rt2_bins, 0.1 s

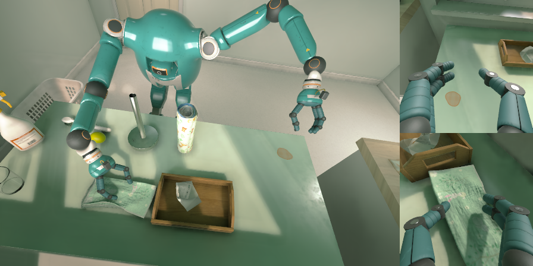R 767 -28 797, 41 61 -67, 88 -46 12, 60, tips 0 -39 145, 12 38 147, -12 38 147. L 517 639 1010, 77 2 -64, 3 -100 1, 45, tips 0 32 145, 12 -31 147, -12 -30 147. Camera 990 231 1511, -60 2 -80, -10 99 10

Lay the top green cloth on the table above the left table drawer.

0 128 128 127 128 128 128 133 128 128 128 128 128 128 128 128 128 128 128 128 128 128 128 162 128 128 128 128 128 128 128 128 128
